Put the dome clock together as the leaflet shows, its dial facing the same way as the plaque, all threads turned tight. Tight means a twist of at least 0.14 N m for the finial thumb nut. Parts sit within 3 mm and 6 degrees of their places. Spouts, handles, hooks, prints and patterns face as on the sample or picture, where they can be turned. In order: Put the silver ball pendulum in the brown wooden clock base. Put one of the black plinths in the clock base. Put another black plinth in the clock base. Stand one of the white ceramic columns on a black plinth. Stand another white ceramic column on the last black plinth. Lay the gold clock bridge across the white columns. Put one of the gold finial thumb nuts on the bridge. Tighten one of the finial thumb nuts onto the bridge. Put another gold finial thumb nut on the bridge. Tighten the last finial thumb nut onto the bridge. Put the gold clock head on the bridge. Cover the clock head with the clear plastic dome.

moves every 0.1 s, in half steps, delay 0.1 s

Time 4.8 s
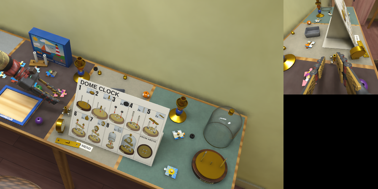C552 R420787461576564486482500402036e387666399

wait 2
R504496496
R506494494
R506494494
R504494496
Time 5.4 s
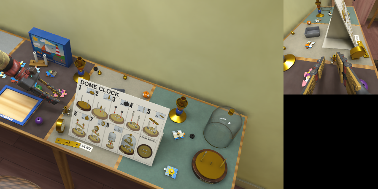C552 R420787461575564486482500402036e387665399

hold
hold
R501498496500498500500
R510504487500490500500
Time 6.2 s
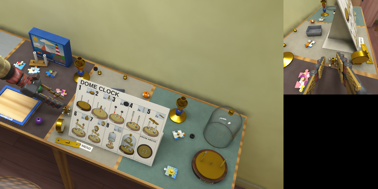C552 R425791457577564496496499400036e388662397

R528542489501490501500
R521536496500496500500
R514526497
R507512499
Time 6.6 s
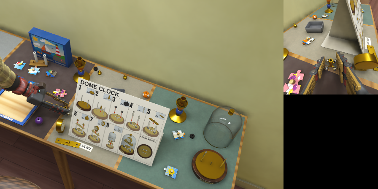C552 R430799455577564502503499400036e391665396

Re504520490
hold
R501494496500500500470
hold
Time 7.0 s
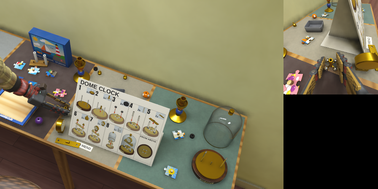C552 R430800455577564502503500400036e391667396

hold
hold
hold
R503496497
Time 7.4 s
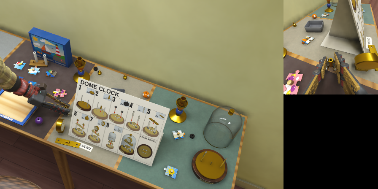C552 R430800455577564502503499400020e391667396

hold
hold
hold
hold
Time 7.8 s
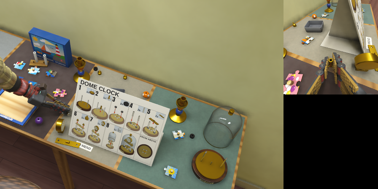C552 R430800455577564502503499400012e391667396

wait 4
R500496500
hold
hold
hold
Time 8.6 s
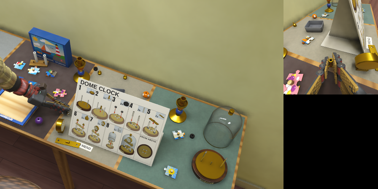C552 R430800455577564502503499400012e391667396

R507474499501504501500
R517452506501510504500
R541442518501526510500
R565450528502542516500
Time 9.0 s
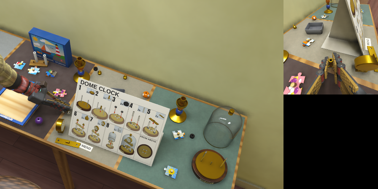C552 R431796456576565500500500400012e393663396

R579454536503550520500
R581454535506552520500
R581454529507554518500
R581452524509554517500
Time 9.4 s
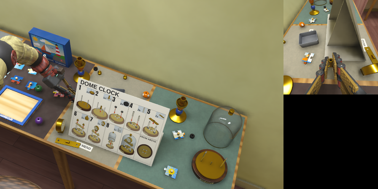C552 R446786463563574478467500406012e408661401

R584452521510556516500
R585454519513558515500
R588456514514560514500
R591456511516560513500
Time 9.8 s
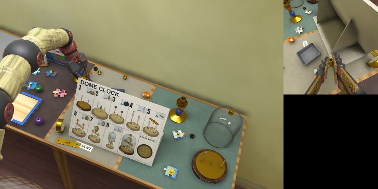C552 R463777469540583461431500428012e426663405

R592458504518562510500
R595458498520566508500
R598458490521568507500
R599458485523568506500
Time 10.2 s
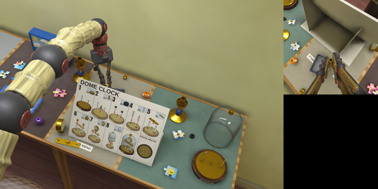C552 R483769471514590460406500467012e445666403

R600460478521570501500
R597462473521570498500
R597468464520570494500
R596468460518570493500
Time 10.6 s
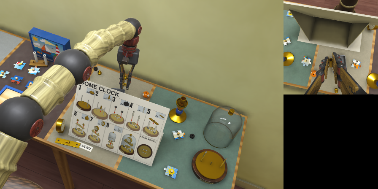C552 R505762467494596473402499518012e463661396

R594472453517570491500
R594472447517568489500
R592474442513566487500
R589476436511566486500
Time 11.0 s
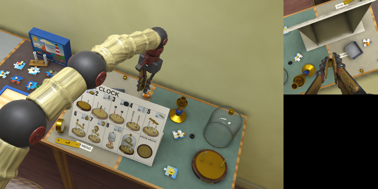C552 R526757458490599490423499564012e474649384

R589482433508566486500
R587482432508564486500
R586482430506564486500
R587480429503564483500
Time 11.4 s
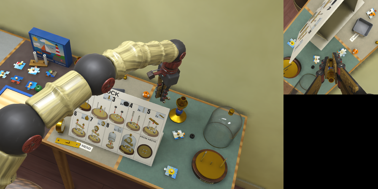C552 R546753445498600500462499593012e481641372

R589482430500564483500
R586484430499564484500
R586488430499566487500
R587490429499568490500
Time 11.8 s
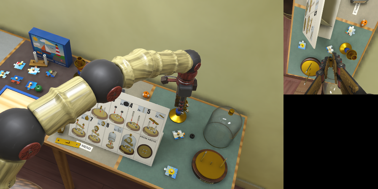C552 R565750430509600500509499600012e486638365

R586494427499570496500
R583502427500572500500
R577510430504572507500
R572518433510570510500
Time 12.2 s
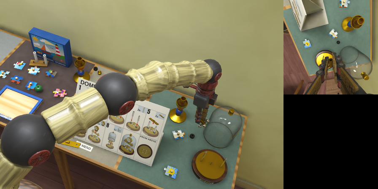C552 R584750415510599494557499582012e496645360

R563526439518568513500
R553532443527566515500
R542540452537562514500
R535548459544556512500
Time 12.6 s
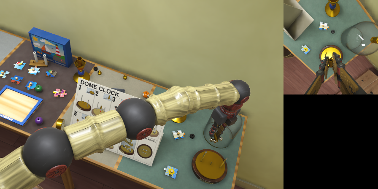C552 R599756403498600504590500543012e509660351

R524552467551550508500
R515556476555546507500
R507558482558540501500
R503558486558534498500
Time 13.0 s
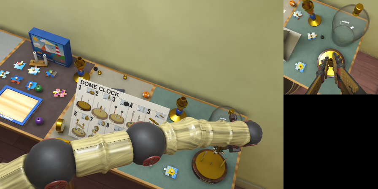C552 R605768396498592539600500506012e514662335

R499554490557530494500
R496550493549524493500
R494544494532516493500
R494536497517508494500
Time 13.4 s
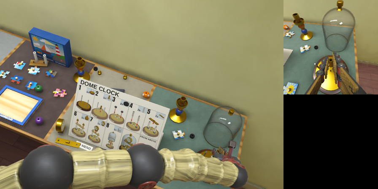C552 R606781394512570570599500483012e513670324

R494520500507504496500
Re482554493
Re483546494
Re484546496
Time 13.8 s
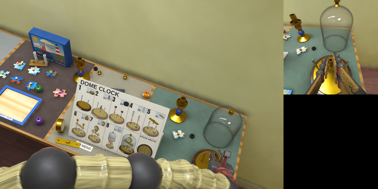C552 R605786393517564575598499479012e512676322

Re484548496
Re484548496
Re484548496
R493494499
Re482544496
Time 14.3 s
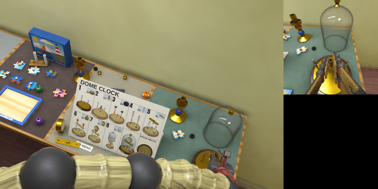C552 R605786393516564575598499479012e513676322

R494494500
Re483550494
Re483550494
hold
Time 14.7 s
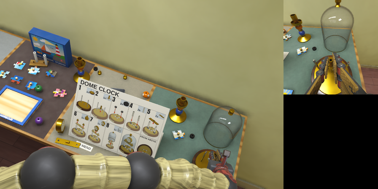C552 R605786394516564575598499479012e512675322

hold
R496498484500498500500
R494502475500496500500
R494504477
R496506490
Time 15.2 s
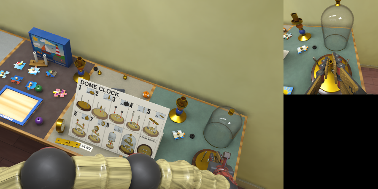C552 R604787391515564575598499480011e513676321

R497510497499500499500
R497510500
hold
R497496497
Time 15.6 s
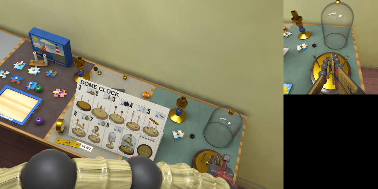C552 R605788390516564575598498481002e513677321

hold
hold
hold
hold
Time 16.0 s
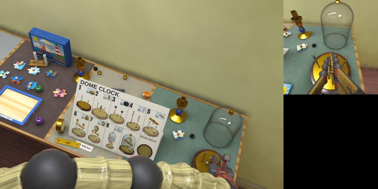C552 R605788390515565575598499481000e513677321

hold
hold
hold
R493496499500500500526
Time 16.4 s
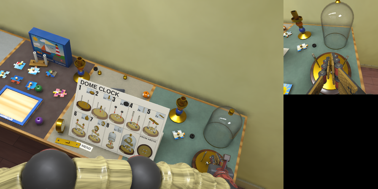C552 R605788390515565575598499481002e513677321

R492496500
hold
hold
R494498497
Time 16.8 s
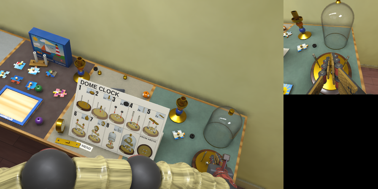C552 R604788390516564575598499481003e513676321

hold
hold
hold
hold
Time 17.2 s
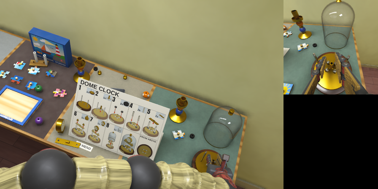C552 R604789390515565575598499481028e513676321

hold
hold
R497508497501506499497
R497520497501510501500
R496524499501510501500
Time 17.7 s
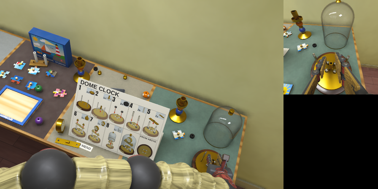C552 R604789390517564575598499479028e512677321

R499514499501510501500
R497506497
R497498497
hold
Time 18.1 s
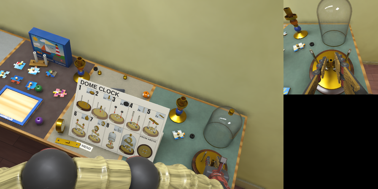C552 R604794390520564574596500473025e512679321

R496496499500500500481
hold
hold
hold
hold
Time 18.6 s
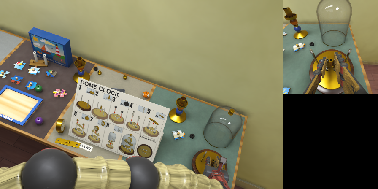C552 R604794390520564574596500473020e512679321

hold
hold
hold
hold
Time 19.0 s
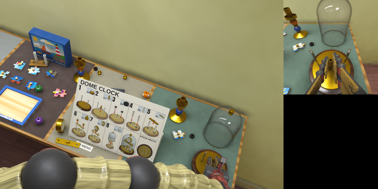C552 R604794390521564574596500473012e512679321

hold
R499494499500492500500
R499496499500486500500
R499496499501490499500
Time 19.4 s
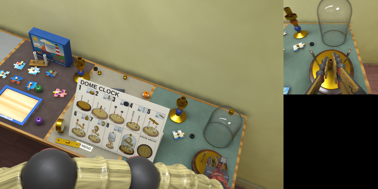C552 R604794390519564574597500475012e512679321

hold
hold
R499496499500500500513
hold
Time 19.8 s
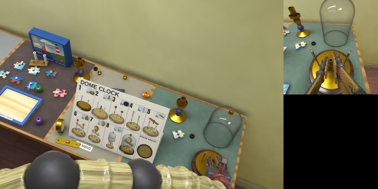C552 R604794390516564575598500479012e513681321

hold
hold
R496494499
hold
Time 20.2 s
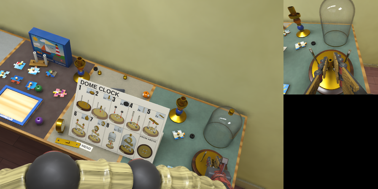C552 R604794390516564575598500479023e513682321

hold
hold
hold
hold
R494468486
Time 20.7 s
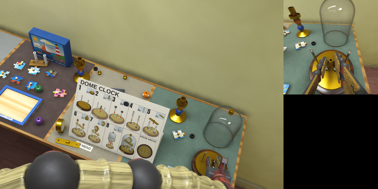C552 R604794390516564575598500479025e513681321

R489440475
R470418470
R443418475
R428418496
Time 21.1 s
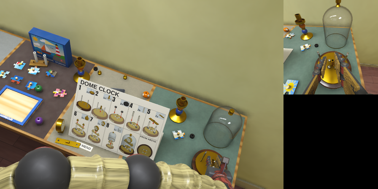C552 R600782385516564575598500479025e511670318

R421422520
R418428534
R420428536
R420426533
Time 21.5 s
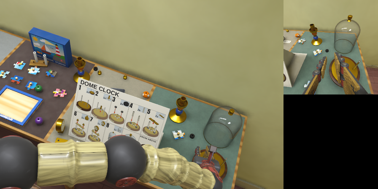C552 R584767389517564575598499479025e501649319

R417424533e441430514
R415426534e436438513
R415428537
R417430541
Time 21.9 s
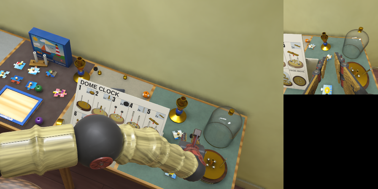C552 R567752397517564575598499479025e487633322

R417436544
R415442551
R414446556
R417452561
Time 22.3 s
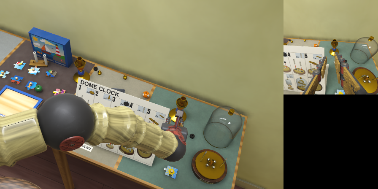C552 R550739407517564575598499479025e473620324

R417458564
R418466568
R421470571
R423476575
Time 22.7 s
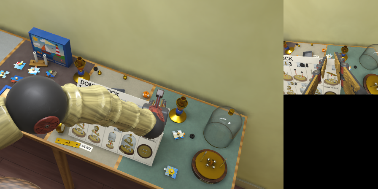C552 R533732421517564575598499479025e460613328

R424482577
R428488575
R437494570
R452494554
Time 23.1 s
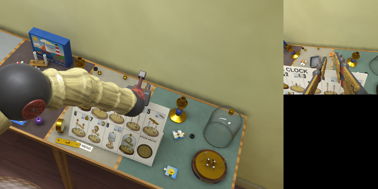C552 R518729438516564575598499479025e452611333

R466494537
R482494516
hold
hold
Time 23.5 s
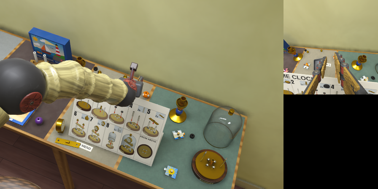C552 R512729445516564575598499479025e449612337

hold
hold
hold
B502498500
B507494500
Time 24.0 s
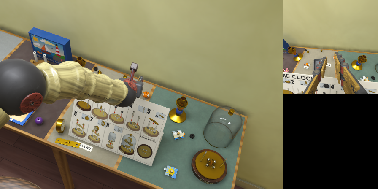C552 R512729445516564575598500479025e449612337

B514487500
B522480500
B528475500
B533471500
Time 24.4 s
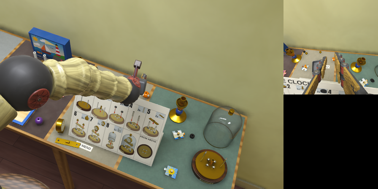C552 R517728449516564575598499479025e455612342

B536467501
R499494496 B537466501
B537466500
B535468500
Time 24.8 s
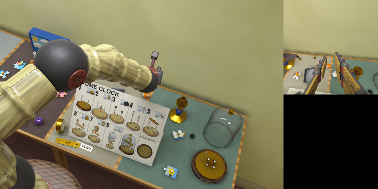C552 R533729463516564575598500480025e470612354

B531472500
B526477500
B520482500
B513488500
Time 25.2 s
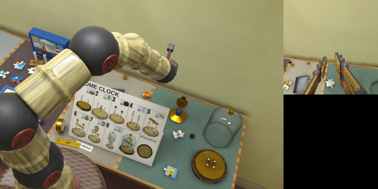C552 R548729474516564575598500480025e483611365

hold
hold
hold
hold
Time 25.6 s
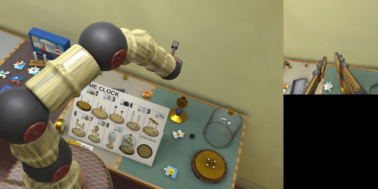C552 R550729476516564575598500480025e486611368

hold
hold
hold
hold
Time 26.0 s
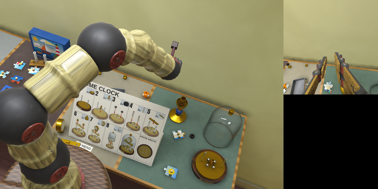C552 R551729477516564575598500480025e487612368

R493498499500498500500
R476510510494494500500
R456524524489486503500
R435538540483478503500
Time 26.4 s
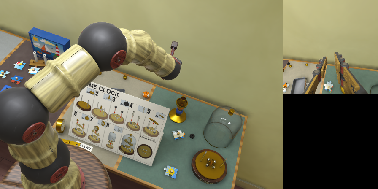C552 R549730477514565575598500482025e487612369

R424548546480474500500
R418550548479474499500
R415548546479472501513
R415548546479472501500
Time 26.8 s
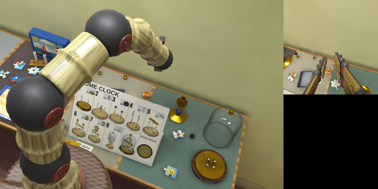C552 R534740487502575566600499499025e490612382

R417550544479472499500
R420550547479472496500
R420548547479472496500
R418548546480474494500
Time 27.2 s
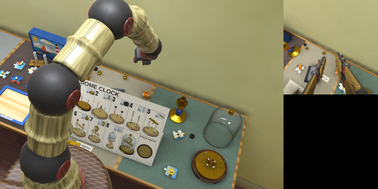C552 R517752497490585552598500519035e490614398

R418548546482474493500
R418548546480472492500
R421548546480472492500
R421550546482472490500
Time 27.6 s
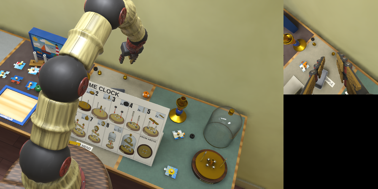C552 R500763508486592536592499539038e484621414

R421550546482472490500
R421548546483474489500
R422548547484474487500
R422548547484472487500
